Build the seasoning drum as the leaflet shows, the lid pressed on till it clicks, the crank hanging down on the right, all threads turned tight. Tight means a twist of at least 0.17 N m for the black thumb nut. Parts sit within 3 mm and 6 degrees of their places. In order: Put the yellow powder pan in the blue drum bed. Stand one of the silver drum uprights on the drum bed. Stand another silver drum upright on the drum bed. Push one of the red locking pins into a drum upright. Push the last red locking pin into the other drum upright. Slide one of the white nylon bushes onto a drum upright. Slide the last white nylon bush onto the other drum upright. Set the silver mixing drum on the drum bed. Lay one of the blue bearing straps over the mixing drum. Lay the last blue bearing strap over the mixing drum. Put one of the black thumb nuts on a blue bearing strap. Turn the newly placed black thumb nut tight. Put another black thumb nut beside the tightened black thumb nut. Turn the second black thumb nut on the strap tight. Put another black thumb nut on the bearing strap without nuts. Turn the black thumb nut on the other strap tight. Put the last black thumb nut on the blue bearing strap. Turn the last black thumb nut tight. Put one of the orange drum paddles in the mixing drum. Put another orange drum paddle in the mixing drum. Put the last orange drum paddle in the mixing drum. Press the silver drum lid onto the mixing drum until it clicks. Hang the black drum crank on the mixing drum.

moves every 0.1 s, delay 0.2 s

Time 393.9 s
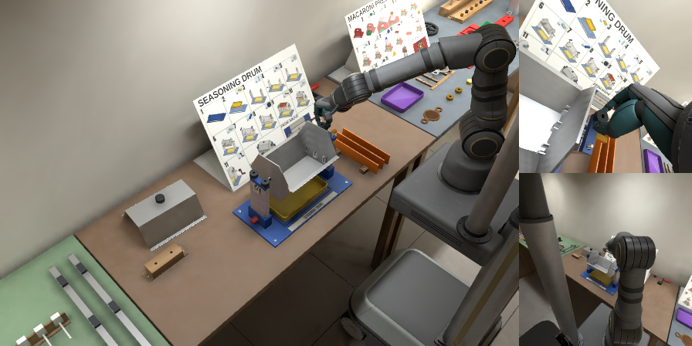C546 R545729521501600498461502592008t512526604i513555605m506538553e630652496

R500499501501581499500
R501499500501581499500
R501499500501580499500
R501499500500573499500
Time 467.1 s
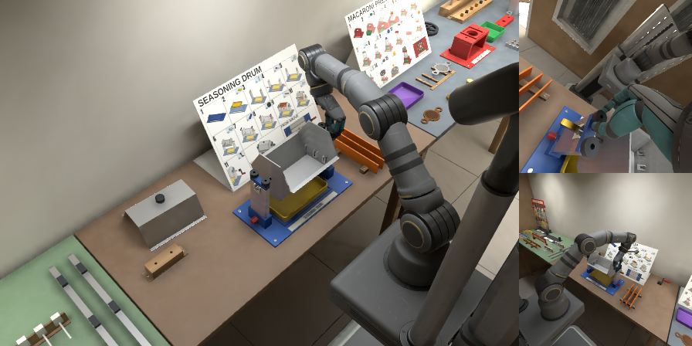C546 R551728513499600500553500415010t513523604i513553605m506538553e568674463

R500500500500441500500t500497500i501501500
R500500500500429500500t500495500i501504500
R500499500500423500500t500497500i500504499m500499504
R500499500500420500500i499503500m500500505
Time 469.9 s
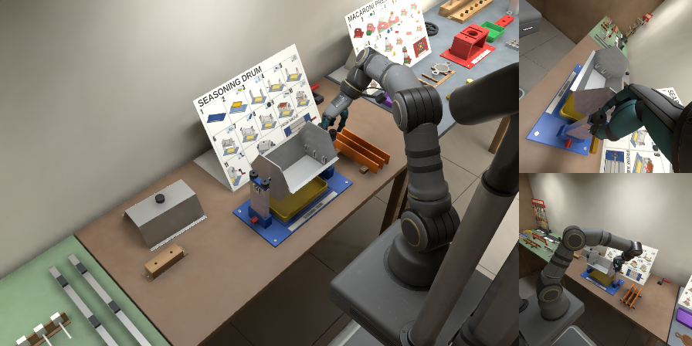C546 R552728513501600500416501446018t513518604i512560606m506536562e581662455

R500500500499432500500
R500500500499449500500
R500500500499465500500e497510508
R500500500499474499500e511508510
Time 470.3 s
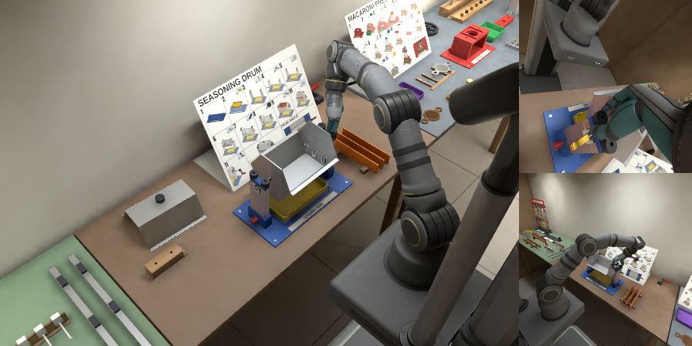C546 R552728513500600500483500401018t513518604i513560606m506536562e575672465

R501500500500483500500
R501499501501490500500e513502506
hold
R500499500
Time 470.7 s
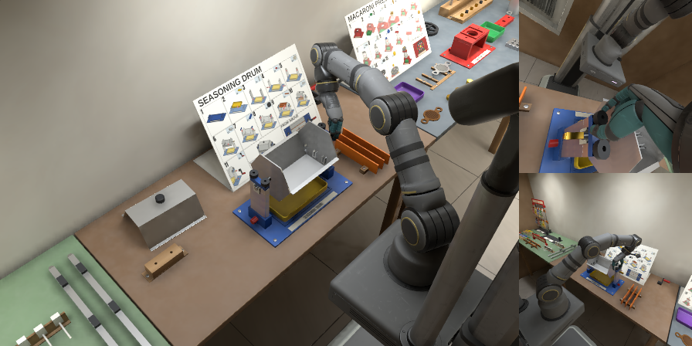C546 R552729513501600499517498401018t513518604i513560606m506536562e576675468

hold
hold
hold
R500499500500502500500t499505500i500494500
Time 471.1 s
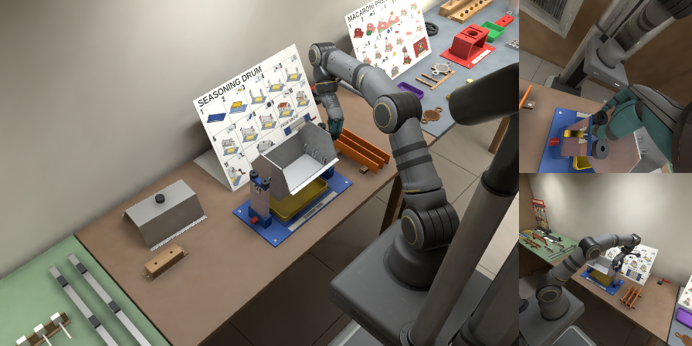C546 R552728513500600500521500402018t513518604i513560606m506536562e578675469

R499499500500506500500
R499499501500514500500t500505500i501493500
R500499501500525500500t500505500i500497500
R500500501500542500500t501504499i501494498
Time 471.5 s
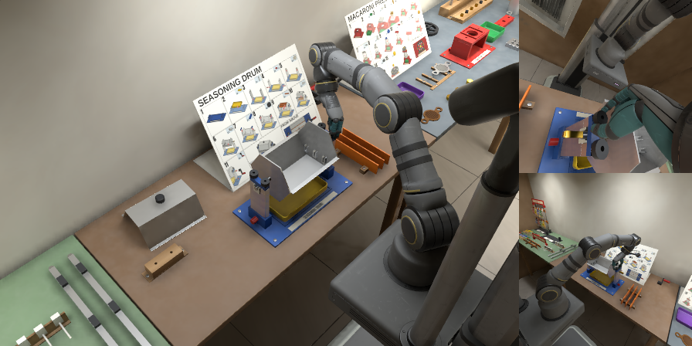C546 R552728513500600500519500402013t512521605i513557606m506536562e578675469

R500500500500559500500t501509497i501488496m500500498
R500500500500571500500t502513496i502485495m500500497
R500499500500578500500
R500499500500580500500m500500497
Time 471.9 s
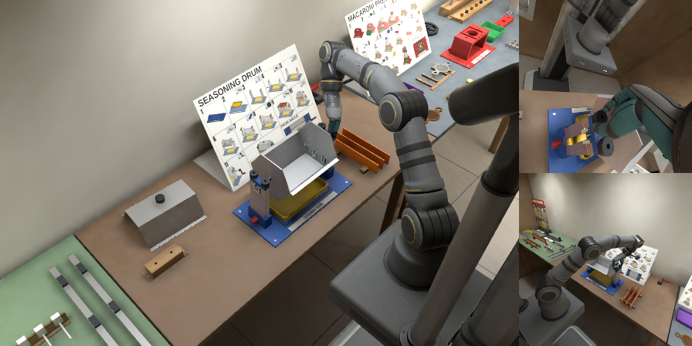C546 R551728513501600500483500401010t512523604i513554605m506536562e581673468

R500499501500581501500
R500499501500581501500m500500497
R501499501500581501500
R501499500500580500500
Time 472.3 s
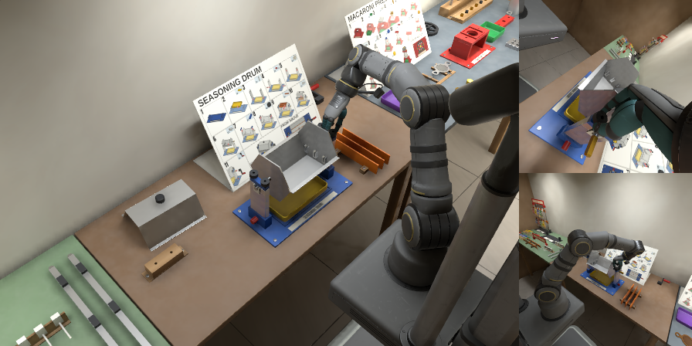C546 R551729513501600500416501445009t512523604i513553605m506536558e589662457

R501499500500579500500t503513496m500500497
R501499500501573500500
R501499500501567500500
R501499500501560500500
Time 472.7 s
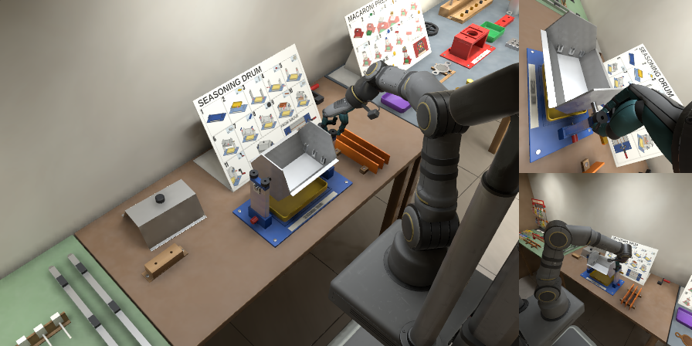C546 R551729513501600499404501527009t511523604i513553605m506536556e591653438

R500499500501554500500m500501499
R499499500501548500500
R498499500501545500500
R498499501501546500500
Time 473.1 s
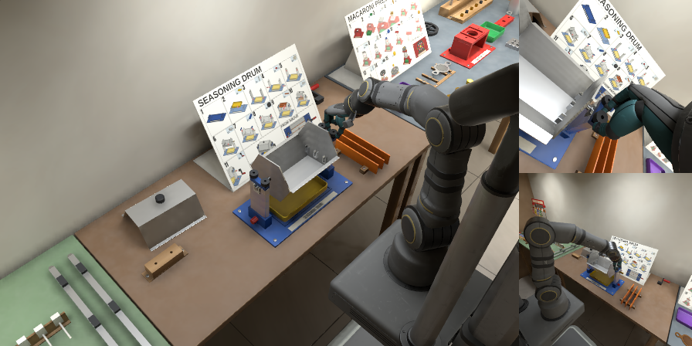C546 R552729513501600498443502582009t512524604i513553605m506537553e591650426

R499499501501549499500
R500499502502553499500
R500499502502560498500
R500498503502568498500
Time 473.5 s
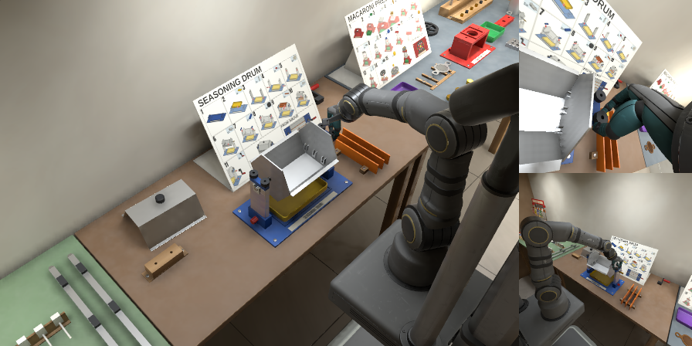C546 R552729512499600497488502599009t512524604i513554605m506537553e590650424

R500498503502574498500
R500498503501578498500
R500499501501580497500
R500499501500581497500
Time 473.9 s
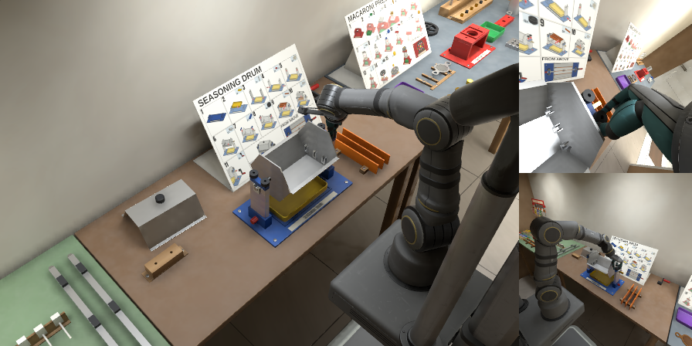C546 R551729513498600498552502585009t512524604i513553605m506537553e586652433

R500499500499581497500e472536556
R500499500499580498500
R500499500499580498500
R500500500499579498500e481538537
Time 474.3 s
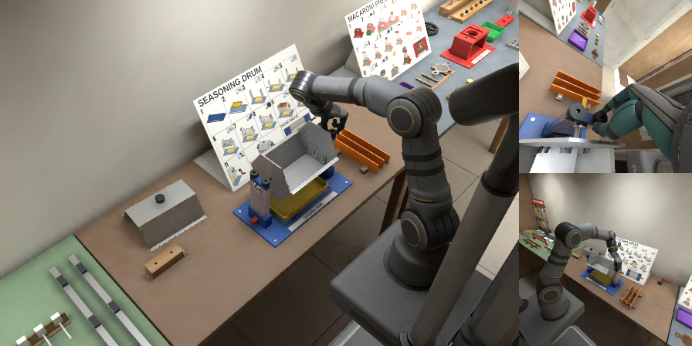C546 R552729513498600500598501517009t512524604i513553605m506537553e577660450

R500499500498571499500e483532526
R500499500498558499500e485523516
R500499500499541500500e485515506
R500499501500524500500
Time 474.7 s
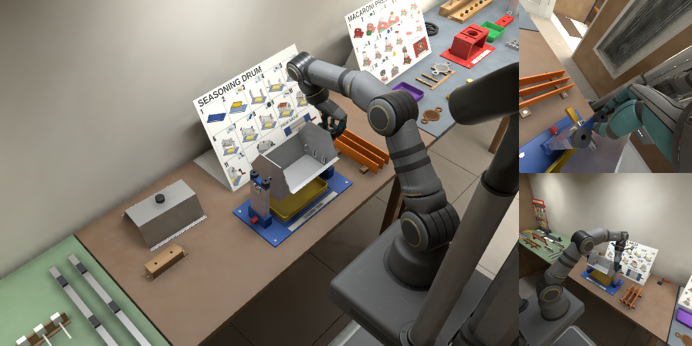C546 R552729513500600501579501439009t512524604i513553605m506537553e572670462

R500499501500512500500
Rt503509498i501491498
Rt503505499i500495499
R500499500i501494499m500500501
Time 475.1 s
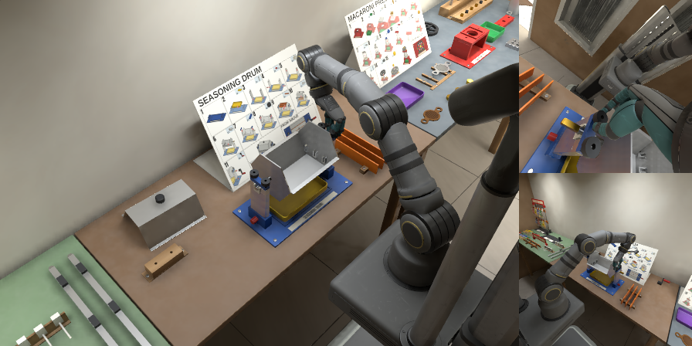C546 R552729513500600500553500415009t512524604i513553605m506537553e568674463

hold
Rt502504499i501494498
R500499500500498500500t500502500i500498500
R500499501500495500500t499500500i500501500m500500499
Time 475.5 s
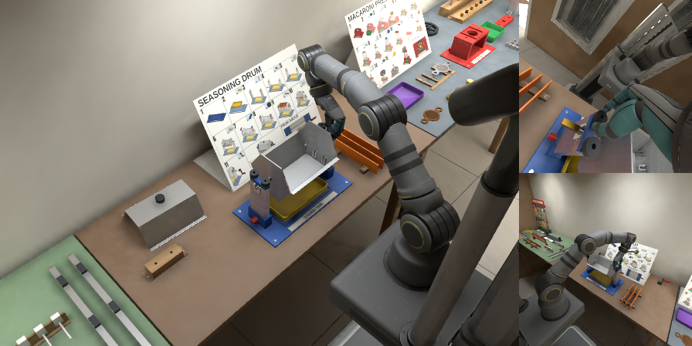C546 R551729513500600500551500414010t513523604i513554606m506537554e568674464

R500499501500487500500t500499500i500501500
R500500500500478500500t500498500i500502500
R500500500500461500500t500497500i500502500
R500500500500444500500t500496500i500504500
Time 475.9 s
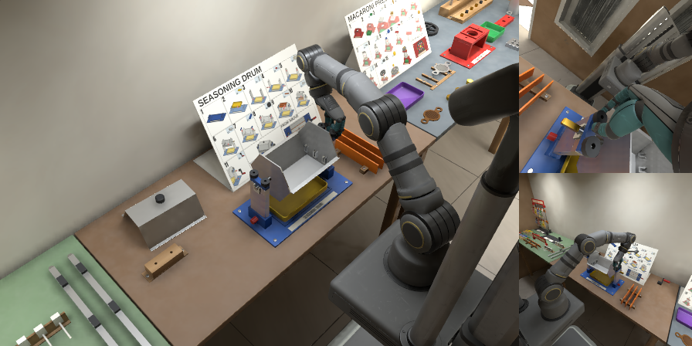C546 R551728513500600500555500417012t513522604i513556606m506537553e568674463

R500499500500431499500t500498500
R500499500500424499500m500499503
R500498500500421499500t500499500m500499506
R500499500500419500500m499499507
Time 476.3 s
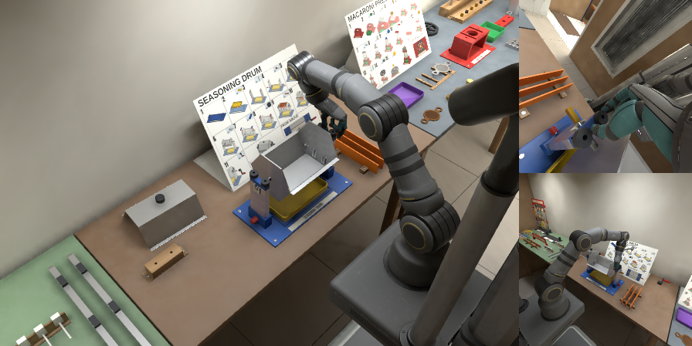C546 R552729513500600500588500452017t513519604i513560606m506537553e567669457

R500499500500419500500
R500499499500419500500m500500504
R500499499500419500500m500500502
R499500499500420500500i500499499
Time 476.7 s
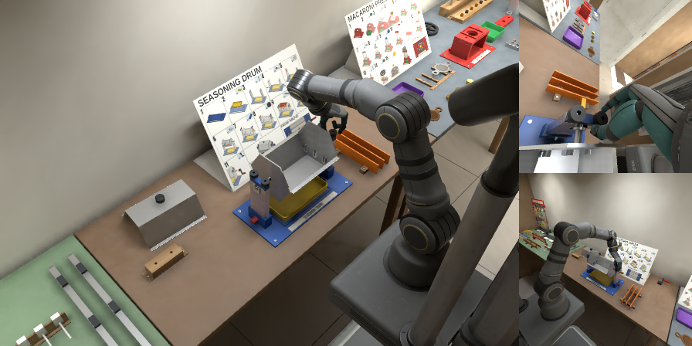C546 R552729513500600499594501533017t513518604i513561606m505536560e574658443

R499500499501425500500m500501501
R500500499501432500500
R501499499501439501500
R501499500501445501500
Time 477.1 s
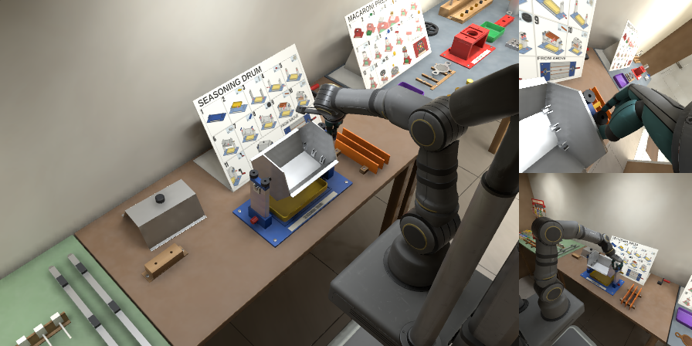C546 R551729513500600498538501593017t513518604i513560605m505536562e586651430

R501498502501450501500
R501498503501454501500
R501498503501454501500
R500499503501452501500
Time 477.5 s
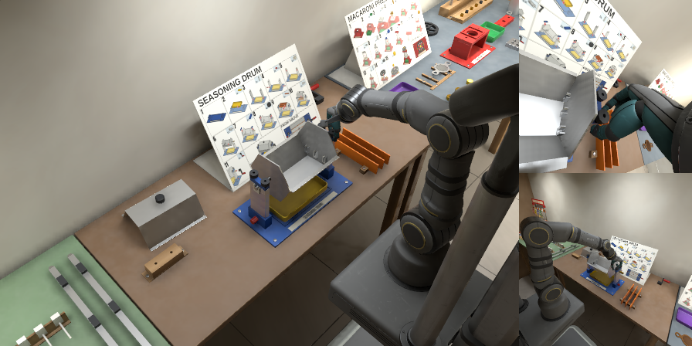C546 R551729512501600498477502597018t513518604i513560605m505537562e592650424

R499498503501449501500
R498498503501443502500
R498498502501435502500
R499498502500427502500
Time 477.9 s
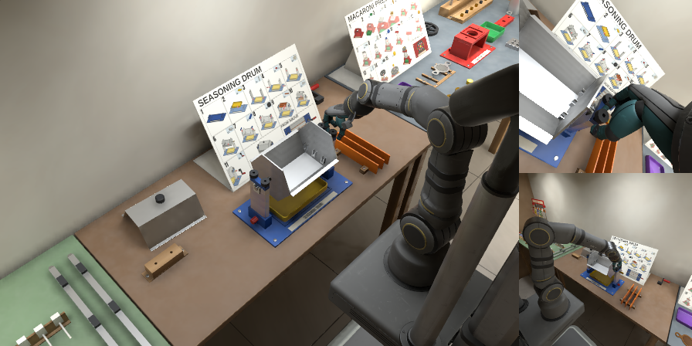C546 R552729512502600498434502575018t513518604i513560605m505537562e591650427

R499499501500422502500
R500500501499420502500
R500501500499420501500
R501501500499420501500
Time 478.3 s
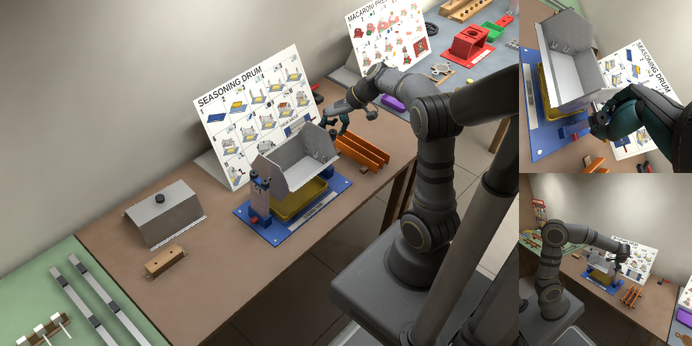C546 R551728513502600500401502513018t513518604i513560605m505537562e585654440

R501501500499420500500
R501500499499420500500
R501500500499420499500
R500500500499425499500
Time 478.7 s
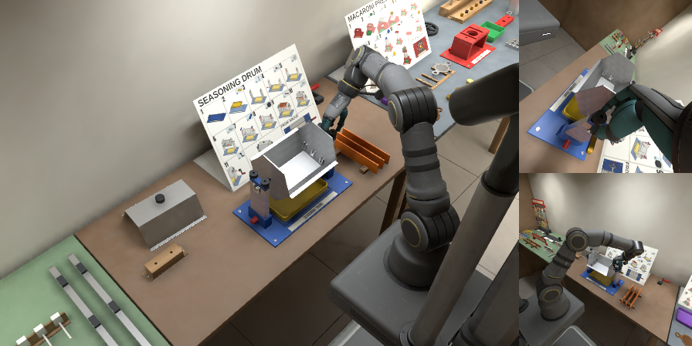C546 R551728513500600501425501434017t513518604i513560605m505537562e579664457

R500500500499436499500e486521515
R500500500499452499500
R500499501499471499500
R500499501
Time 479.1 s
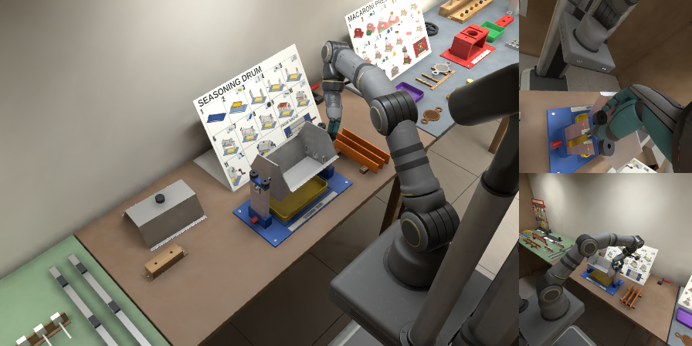C546 R551729513500600500495500400018t513518604i513560605m505537562e574673465

hold
hold
hold
hold
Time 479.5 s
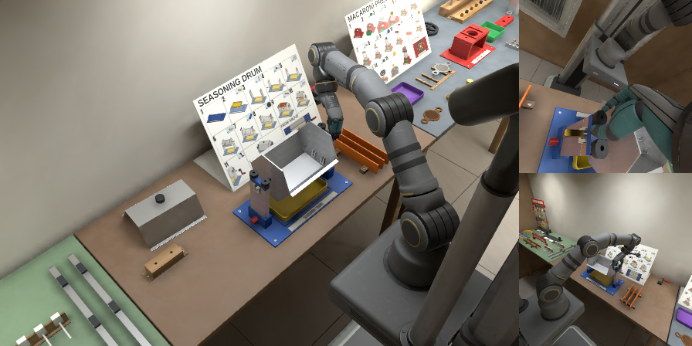C546 R551728513500600499520499402018t513518604i513560605m505537562e572675467

R501500500501502501500t500504500i500497500
R501501500501505501500i500496500
R501500500501514501500t500504500
R501500500500525500500t500504500i500496500
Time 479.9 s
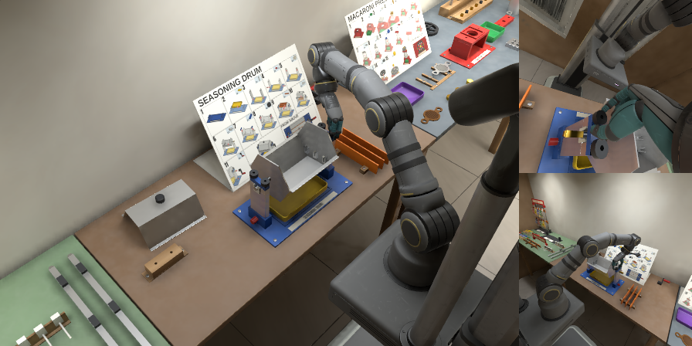C546 R551728513500600500520500402017t513519604i513560605m505537562e572675466

R501500500500543500500i500496500
R500500500500559500500t501500500i500499500
R500500500500571501500t502505499i501495499m500500499
R500499500500577501500t502511497i502490497m500500497
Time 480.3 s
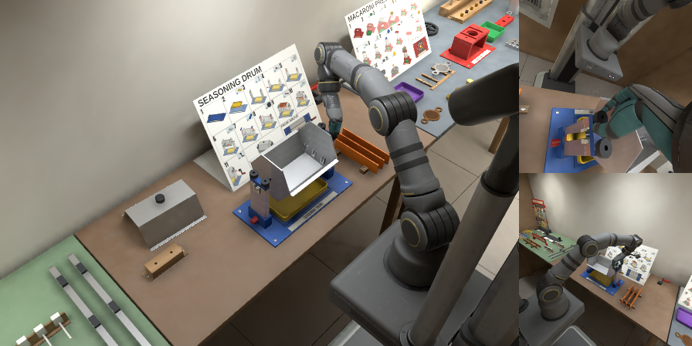C546 R552729513500600501499501400012t512522604i513556605m505537562e575673466

R500499500499579501500t501513496i501488496
R501498500499581501500m500500497
R500498500499581501500t502513497i501489497m500500497
R500498500500581501500
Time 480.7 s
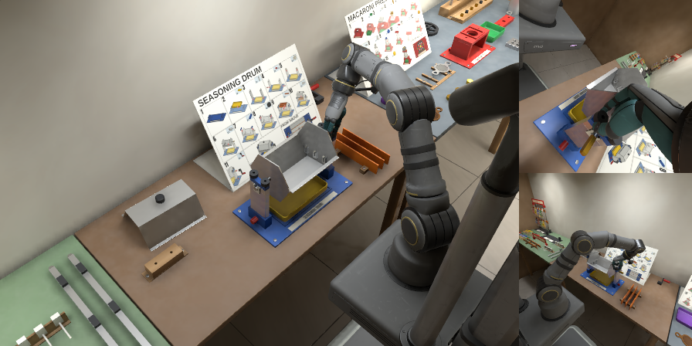C546 R552729513501600501430501428009t512524604i513554605m505537560e582664459

R501499500500580501500m500500497
R501499500500579501500
R501499500500572501500
R501499500501564501500i502488496m500500498
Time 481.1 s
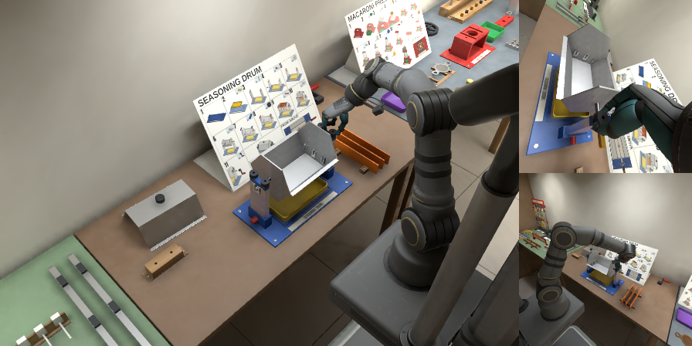C546 R551729513501600500400501506009t512524604i513554605m506537557e587654442

R501499500501557500500
R500499500501551500500
R499499501501547500500m500501498
R498499501501544500500
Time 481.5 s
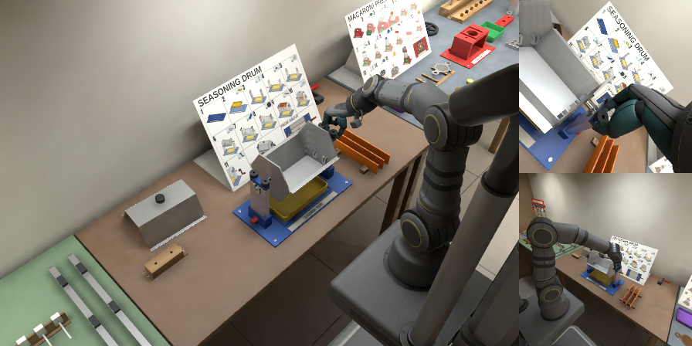C546 R552729513500600499430501571008t512525604i513555605m506537554e591650428

R498499501501544500500
R499499502501548500500
R500499502502552499500
R500499503502558499500
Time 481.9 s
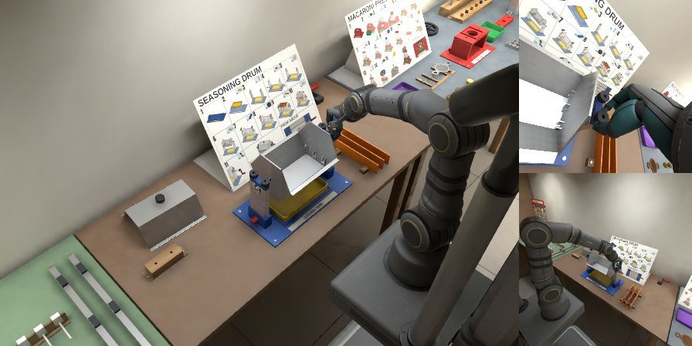C546 R552729512500600498471501596008t512525604i513555605m506538552e592650423

R500499503502565498500
R500498503501572498500
R500499502501577498500
R500499501500580498500
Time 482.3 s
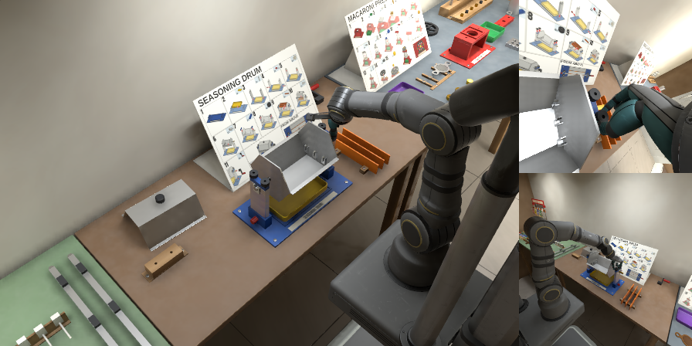C546 R552729512498600499529502596009t512525604i513555605m506538552e588651428

R501499501500581498500
R501499500500580499500
R500499500500580499500
R500499499500580499500
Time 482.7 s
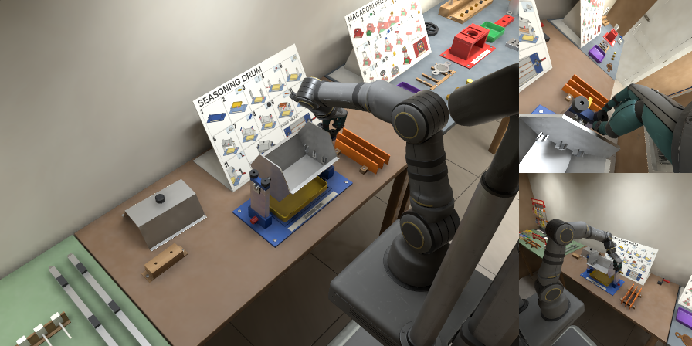C546 R552729513498600500590501544009t513525604i513555605m506538552e578656442

R500499500499580499500e487537544
R501499500499573499500
R501499500499561500500
R501499500499547500500e497517516
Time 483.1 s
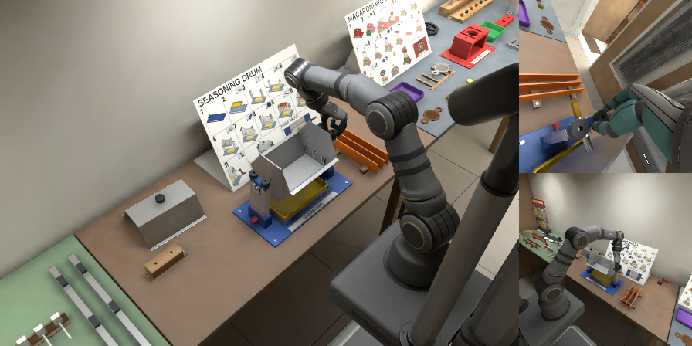C546 R551729513499600501592501461009t513525604i513554605m506538552e569667456

R501499500499529500500
hold
R500499500500506500500
hold
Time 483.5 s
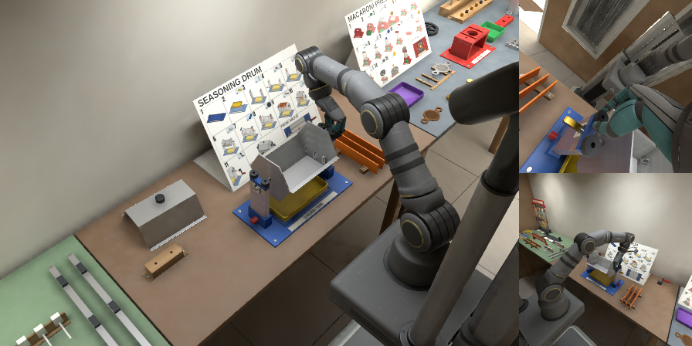C546 R552729513500600500556500417009t512525604i513554605m506538552e569673463

hold
hold
hold
R501498500499497500500t502507498i501493498
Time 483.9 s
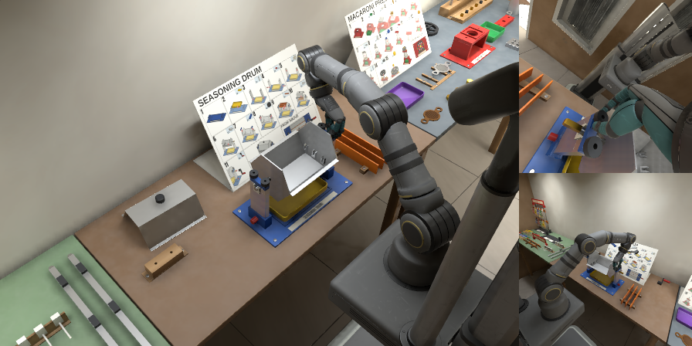C546 R552729513500600500552500414009t512525604i513554605m506538552e568674464

R501498500499494500500t500501500i500499500
R501498500499486500500t500499500i500501500
R500498500500475500500t500499500i500502500
R500499500500457501500t500498500i500502500
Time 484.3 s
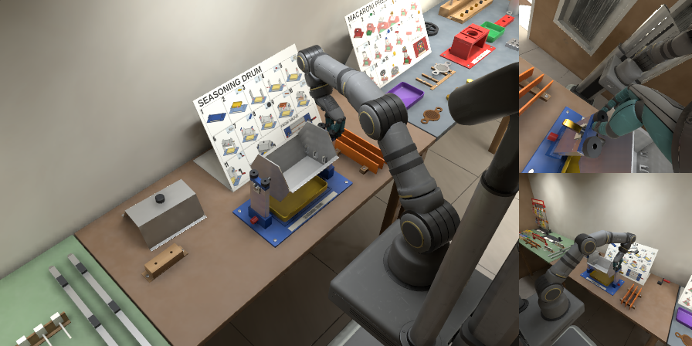C546 R552729513500600500554500416010t513524605i513555605m506538552e568674464

R500500500500440501500t500498500i500503500
R500500500500427500500t500497500i500503500
R500499500501421500500i500501500
R500498500501418499500t500497500m500499502
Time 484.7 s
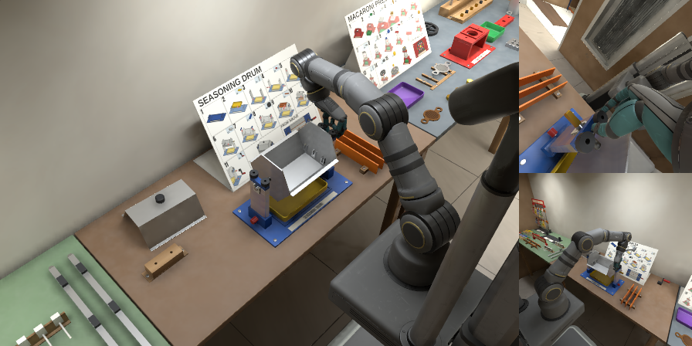C546 R552729513499600500580501440014t513521605i513558605m506538552e567670459

R500498500501417500500t500498500i500501500m500499505
R500499499501417499500m500500506
R500500499501417500500m500500505
R500500499501417500500m500500505
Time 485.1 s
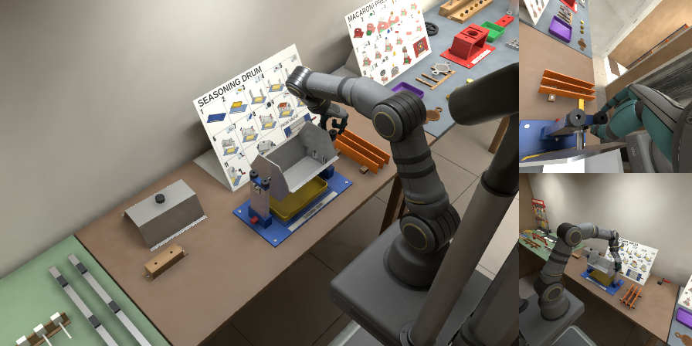C546 R552729513499600500598501519017t512519605i513559605m506537555e572659446

R500500499501419500500
R500499499501426500500
R500499499501435500500m500500501
R500499500501443501500
